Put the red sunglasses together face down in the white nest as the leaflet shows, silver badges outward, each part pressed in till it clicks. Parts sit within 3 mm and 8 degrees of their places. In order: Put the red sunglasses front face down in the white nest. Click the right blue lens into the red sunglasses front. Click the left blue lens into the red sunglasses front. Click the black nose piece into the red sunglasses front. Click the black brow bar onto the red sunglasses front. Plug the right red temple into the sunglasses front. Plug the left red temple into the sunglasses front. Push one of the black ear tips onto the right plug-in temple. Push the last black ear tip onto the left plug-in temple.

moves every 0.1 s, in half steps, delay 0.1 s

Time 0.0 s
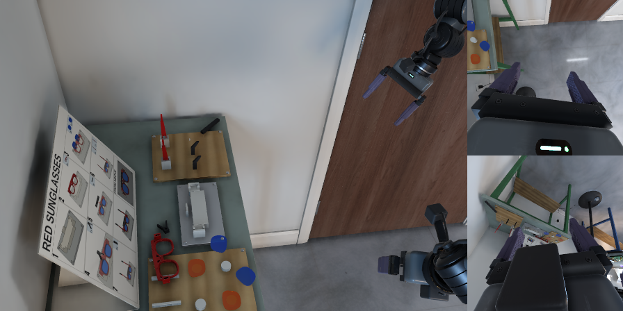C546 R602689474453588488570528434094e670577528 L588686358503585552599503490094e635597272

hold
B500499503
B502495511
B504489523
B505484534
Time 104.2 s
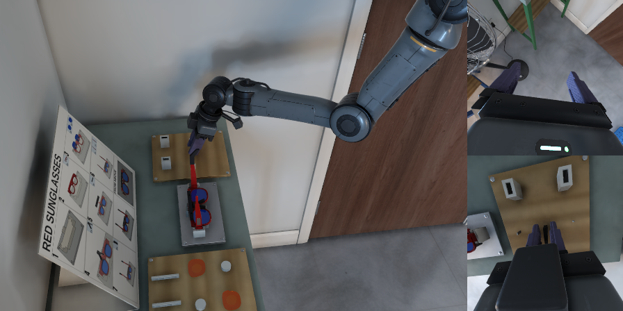C546 R479744488467594494484500599022e577676452 L601697320465585539578503563094e695609293

hold
hold
R500500498500500500478
hold
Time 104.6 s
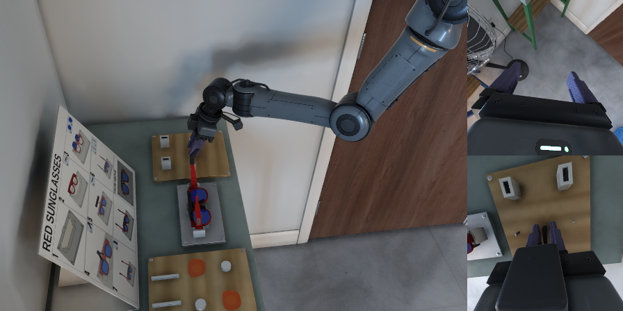C546 R479744488466594495485500599022e577676452 L601697320465585539578503563094e695609293

R500500500
hold
hold
hold
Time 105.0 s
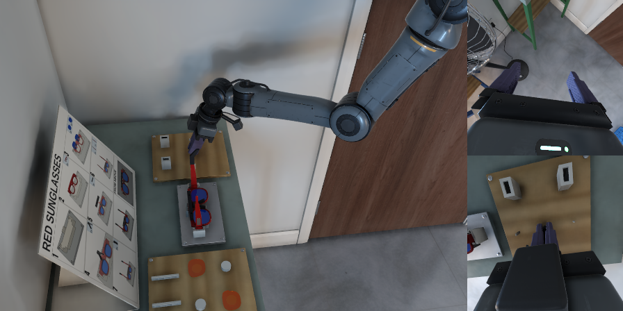C546 R479744488466594495485500599007e577676452 L601697320465585539578503563094e695609293

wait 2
R500476500
R500448498
R501426490
R503414479
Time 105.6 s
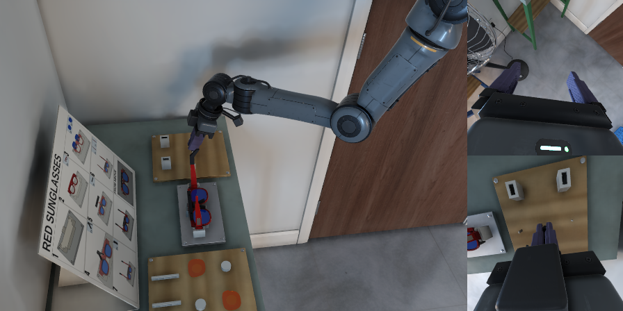C546 R479737488466594495484500599007e579676450 L601697320465585539578503563094e695609293

R503410463
R503412449
R504416445
R506418443
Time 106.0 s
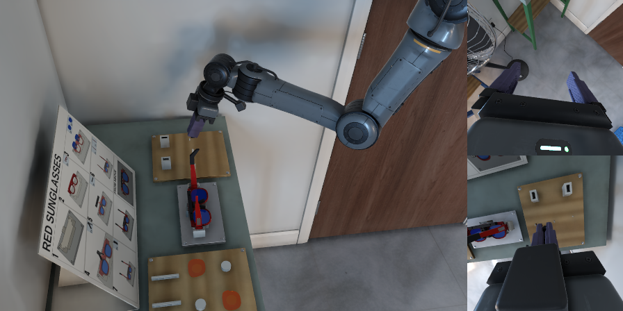C546 R480717479466594495485500599007e581677445 L601697320465585539578503563094e695609293

R507422436
R506432428
R508454416
R509474406
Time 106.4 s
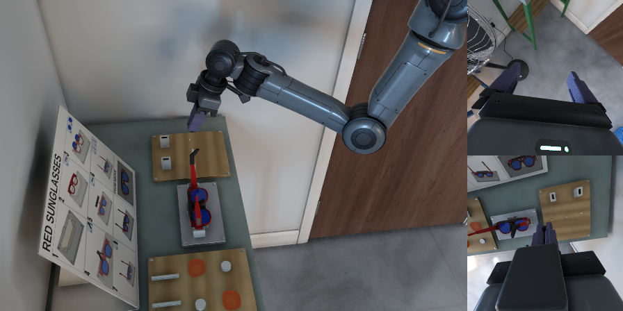C546 R482701464466594495485500599007e584678444 L601697320465585539578503563094e695609293

R510490400
R510498400
R510500400
R510500400
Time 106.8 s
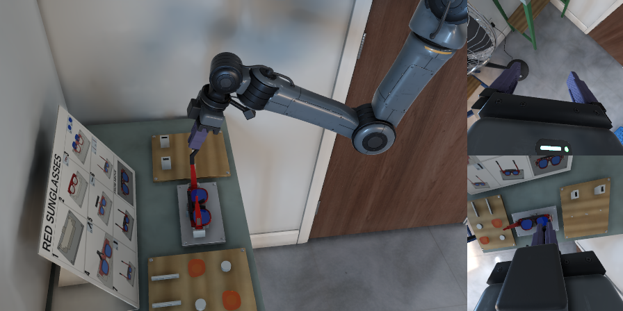C546 R484699442466594495485500599007e587679446 L601697320465585539578503563094e695609293

R508500404
R507502410
R506512432
R506522457
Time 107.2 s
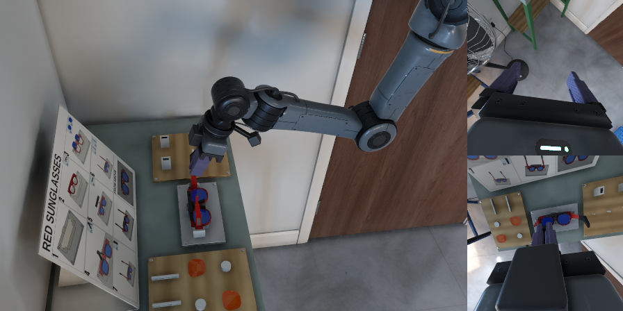C546 R486699422466594495485500599007e586679448 L601697320465585539578503563094e695609293

R503534479
R501538494
R500524500
hold
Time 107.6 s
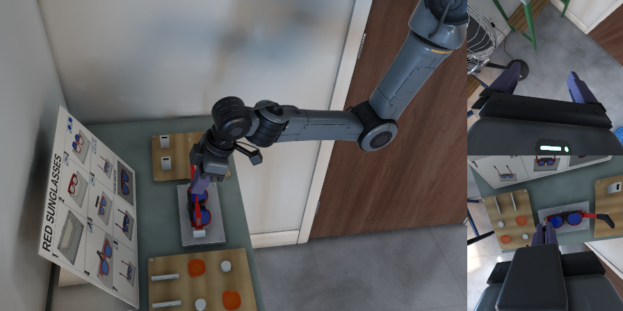C546 R487706418467594495485500599007e588679448 L601697320465585539578503563094e695609293

hold
hold
hold
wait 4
R500502502498500500500
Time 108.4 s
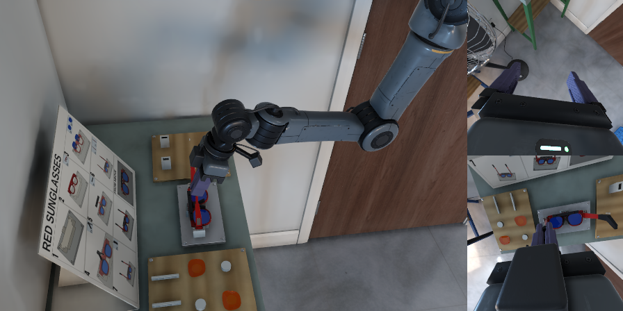C546 R487706418466594495485500599007e588679448 L601697320465585539578503563094e695609293

R498506502
R498510500
R498510500500498500500
R500510500
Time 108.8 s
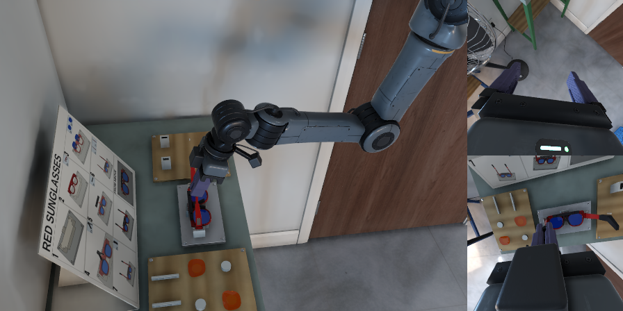C546 R486708418466594494484501599007e589679447 L601697320465585539578503563094e695609293

R500510500
R500510500
R500510500
R500512500
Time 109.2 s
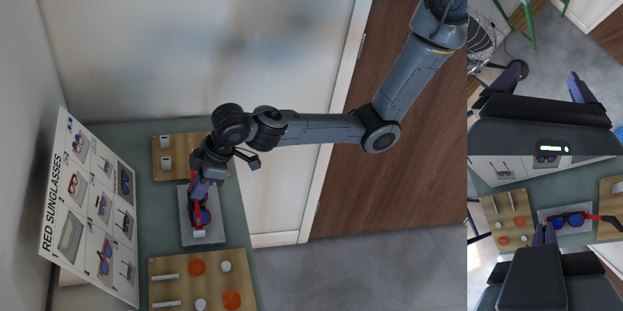C546 R486710418466594493484501599007e589679447 L601697320465585539578503563094e695609293

R502514500
R502516502
R502514500
R502514500
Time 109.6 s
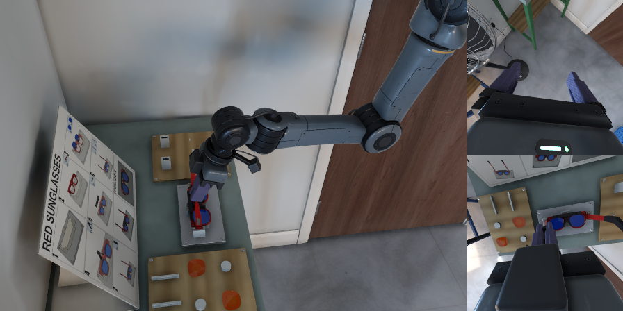C546 R486712418466594493484501599007e590679447 L601697320465585539578503563094e695609293

R502518502
R504520501
R506524501
R508528501
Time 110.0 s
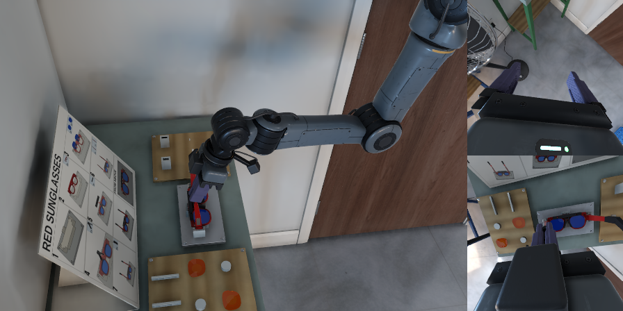C546 R486712418465594493484501599007e590679447 L601697320465585539578503563094e695609293

R504502499500500500500
R500496500500500500500
R496494501
hold
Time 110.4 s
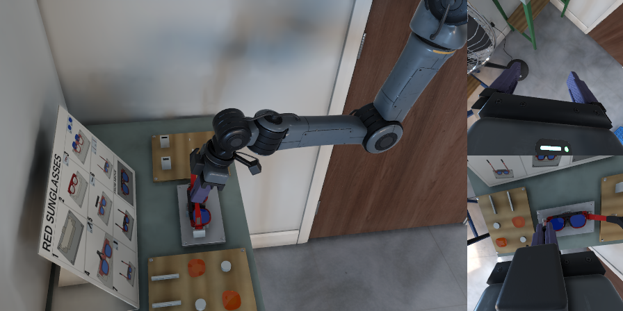C546 R486713418466594493484501599007e590680447 L601697320465585539578503563094e695609293

hold
hold
hold
hold
R500504498
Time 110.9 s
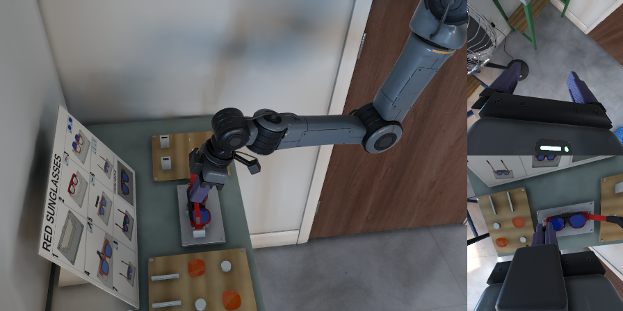C546 R486713418466594493484501599007e590680447 L601697320465585539578503563094e695609293

R500508498502502500500
R502510500
R502510502
R504514501
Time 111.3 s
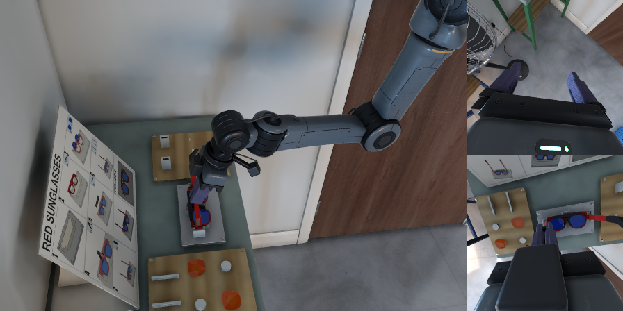C546 R486714418465594494485500599007e590680448 L601697320465585539578503563094e695609293

R506516501500500498500
R506518501
R506520501
R507524503
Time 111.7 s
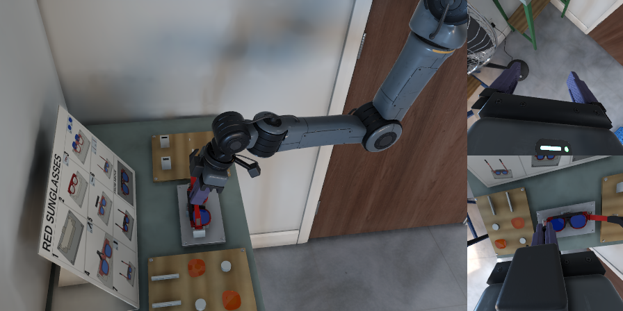C546 R486714418465594494484501599007e590680448 L601697320465585539578503563094e695609293

R508528503
R510532503
R512536502
R504502499500500500500
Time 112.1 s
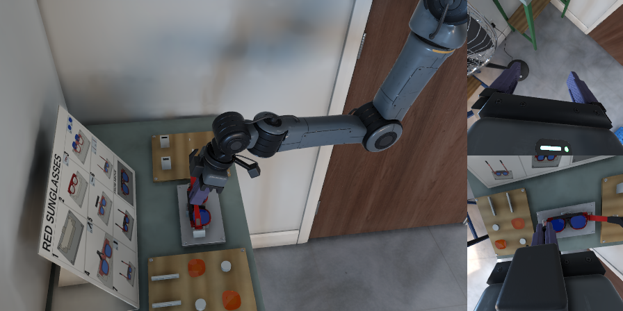C546 R486714418464593494484501599007e591680448 L600697320465585539578503563094e695609293

R506502501500500498500
R500504500500500498500
hold
hold
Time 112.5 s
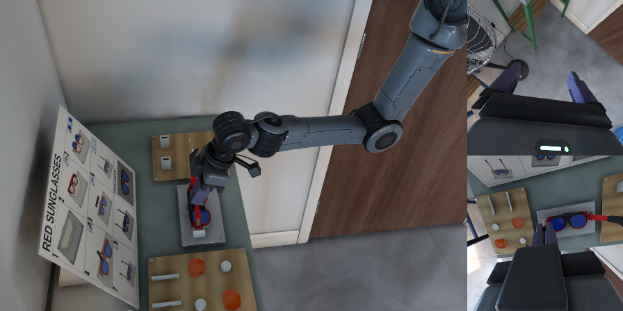C546 R486714418465594494484501599007e590680448 L601697320465585539578503563094e695609293

hold
R500500500
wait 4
R500500500500500500515
hold
hold
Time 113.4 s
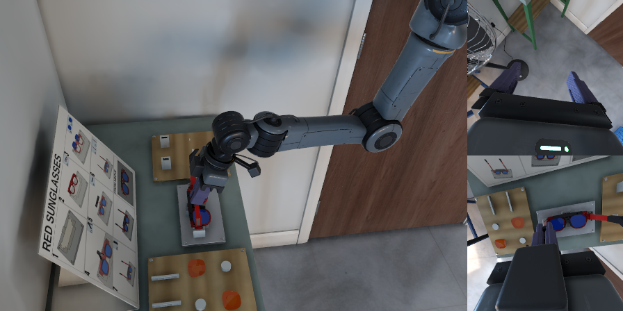C546 R486714418465594494484501599007e590680448 L601697320465585539578503563094e695609293

hold
hold
hold
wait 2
R502476500500500498500
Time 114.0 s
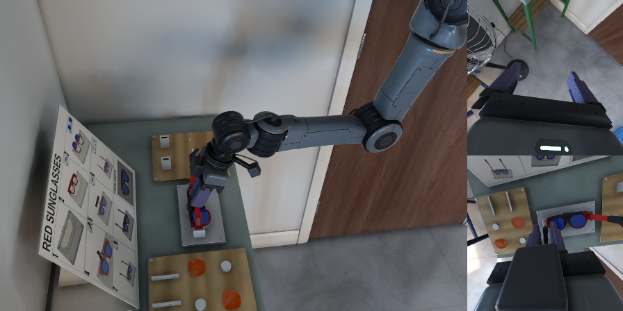C546 R486714418465594494484501599022e590680448 L601697320465585539578503563094e695609293

R502446502
R504424501
R512418502500500500538
R531440508498500502500
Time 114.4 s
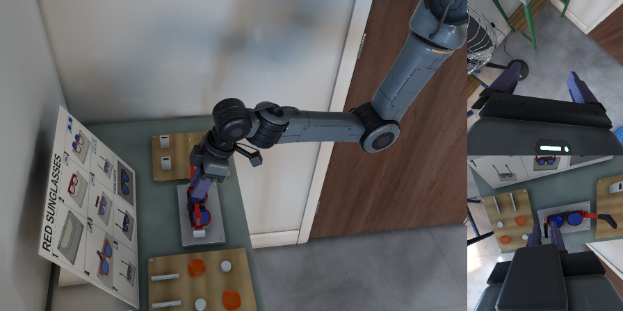C546 R487701418466594494484501599022e587679448 L601697320465585539578503563094e695609293

R553470515498498502500
R576492519496498503500
R580498521495498505500
R565500517
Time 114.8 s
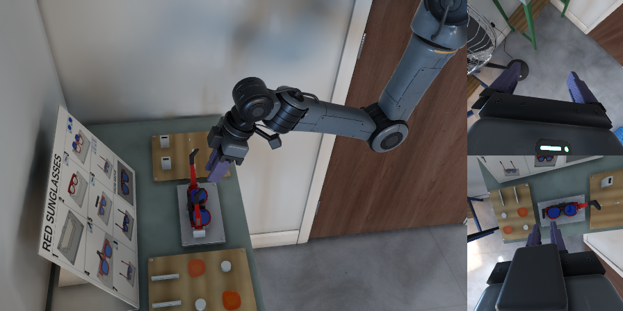C546 R500695421463593491483503599036e602681450 L601697320465585539578503563094e695609293

R542502512498500502500
R519500505
hold
hold
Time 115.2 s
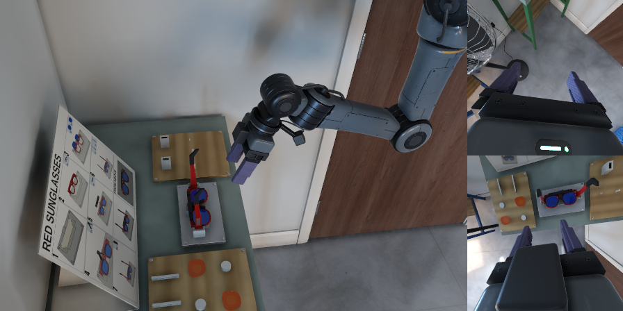C546 R508695423462592489483504598060e609682451 L601697320465585539578503563094e695609293

hold
hold
hold
hold
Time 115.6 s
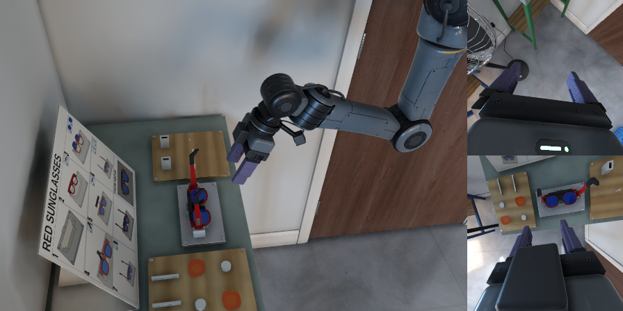C546 R508695423462592490483504598060e609682451 L601697320465585539578503563094e695609293

hold
hold
hold
hold
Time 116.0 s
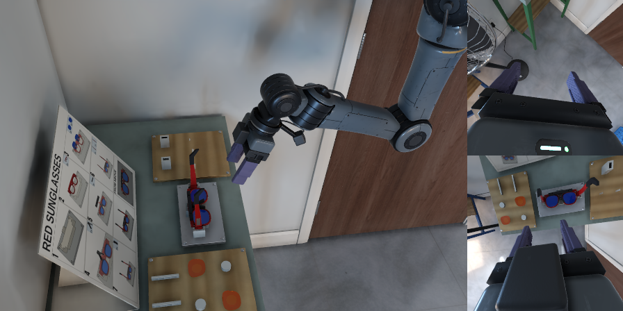C546 R508695423462592490483504598060e609682451 L601697320465585539578503563094e695609293

hold
hold
hold
hold
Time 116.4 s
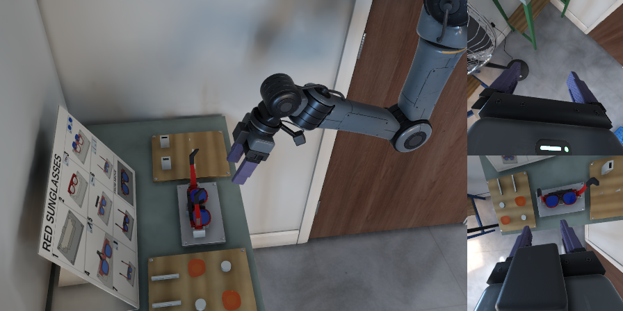C546 R508695423462592490483504598060e609682451 L601697320465585539578503563094e695609293

done
